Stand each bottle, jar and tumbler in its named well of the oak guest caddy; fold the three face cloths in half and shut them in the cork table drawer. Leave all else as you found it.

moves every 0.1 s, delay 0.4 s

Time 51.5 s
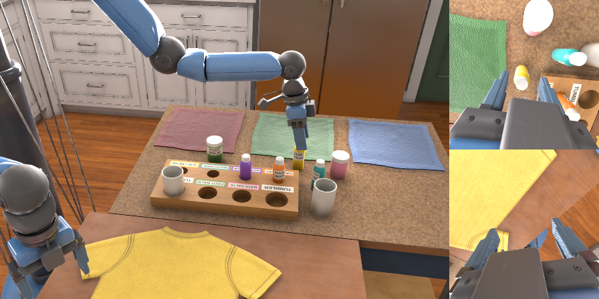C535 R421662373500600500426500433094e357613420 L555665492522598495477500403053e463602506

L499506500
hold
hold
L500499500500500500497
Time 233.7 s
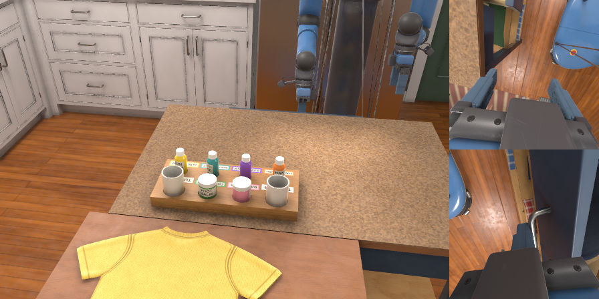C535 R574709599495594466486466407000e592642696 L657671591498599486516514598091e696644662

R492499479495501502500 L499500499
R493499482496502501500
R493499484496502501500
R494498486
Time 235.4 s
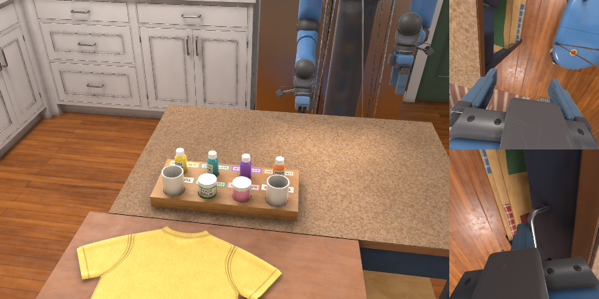C535 R571710582493589455486455412000e590643685 L657671591498599486516514598091e696644662

R496498490
R496498490
R497498490
R496498489
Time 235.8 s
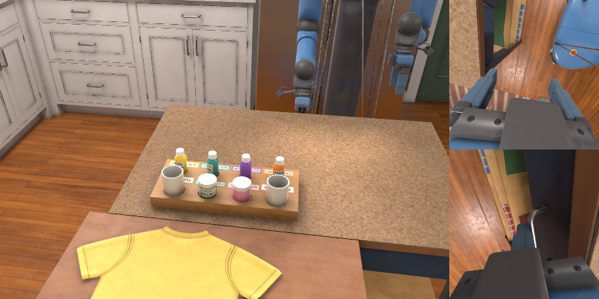C535 R571710580493589455486455412000e589644684 L657671591498599486516514598091e696644662

R496498487
R496498486
R499500498499501500500
hold
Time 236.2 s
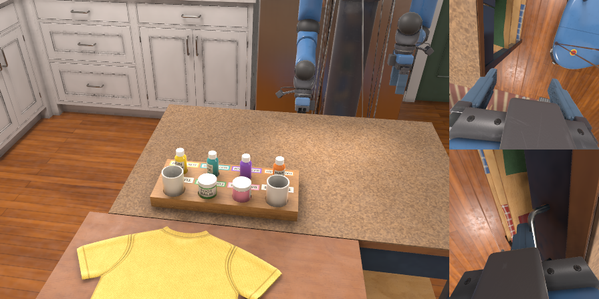C535 R570710580493589456486455412000e589644683 L657671591498599486516514598091e696644662

hold
R499499498
hold
hold
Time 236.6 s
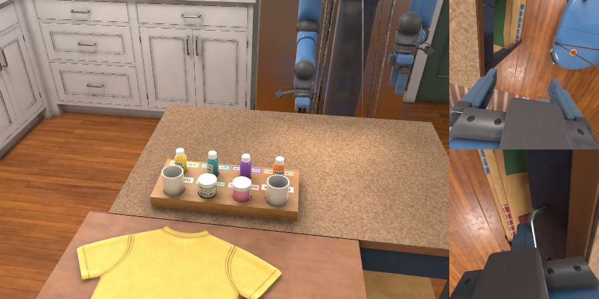C535 R570710580493589456486455412000e589644683 L657671591498599486516514598091e696644662

R499495501498501501500
R500492505
R501489510
R502488514
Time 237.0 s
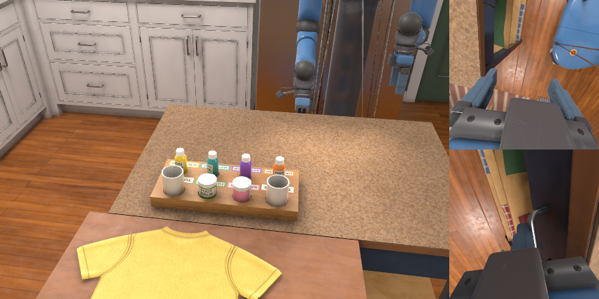C535 R570710579493589455486455412000e589644683 L657671591498599486516514598091e696644662

R503486517
R504483518501500500517
R503478517503500500500
R503474516505500499534
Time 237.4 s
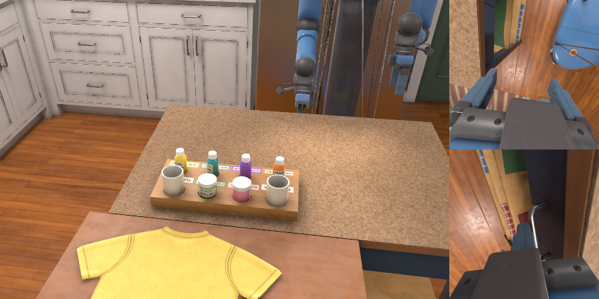C535 R571706582492588454486453413000e590643686 L657671590498599486516514598091e696644662

R503472516507500499500
R502471515507501499540
R501471514507501499533
R501472515508500498538
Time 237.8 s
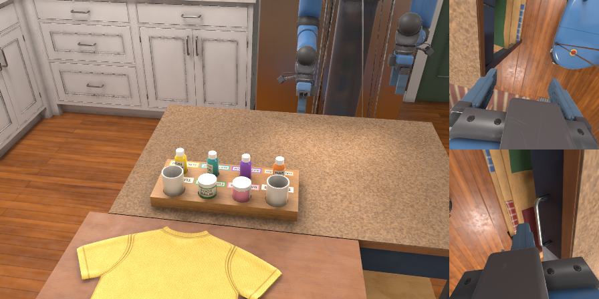C535 R572698590492590456486456411002e591642694 L657671591498599486516514598091e696644662

R500475515508500498500
R500478513506500499521
R500482511505500499500
R500485510505500499506
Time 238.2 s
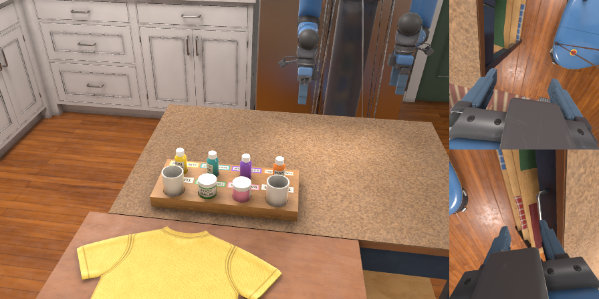C535 R573685597493594466484466407060e591642695 L657671591498599486516514598091e696644662

R500488507504500500500
R500492505502500500500
R500496503
R500499501
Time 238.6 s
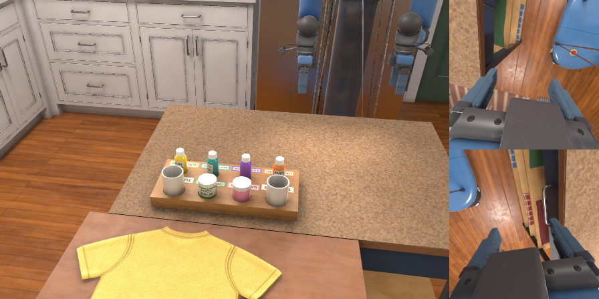C535 R573676602495597475484474405094e591642693 L657671591498599486516514598091e696644662

hold
hold
hold
hold
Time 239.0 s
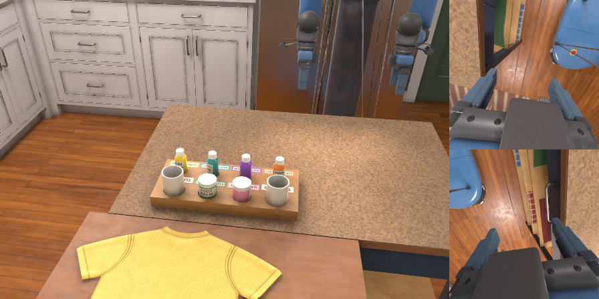C535 R573673604496597477484477404094e591643692 L657671591498599486516514598091e696644662

hold
hold
hold
hold
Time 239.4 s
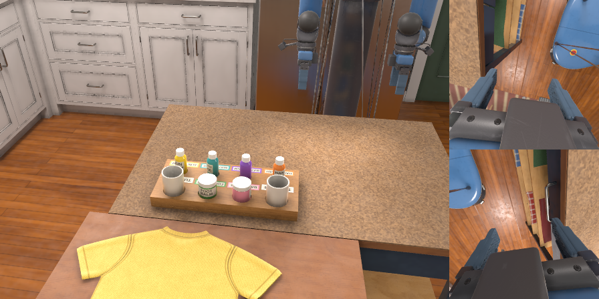C535 R573673604496597477484477404094e591643691 L657671591498599486516514598091e696644662

hold
hold
hold
hold
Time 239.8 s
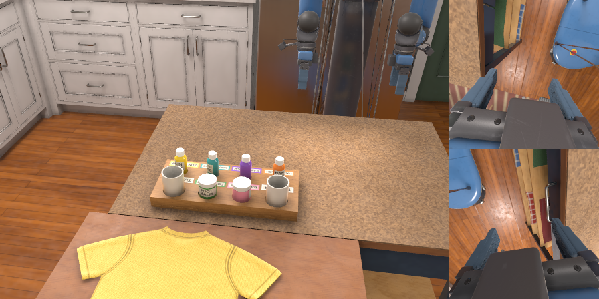C535 R573673604496597477484477404094e591643691 L657671591498599486516514598091e696644662

done
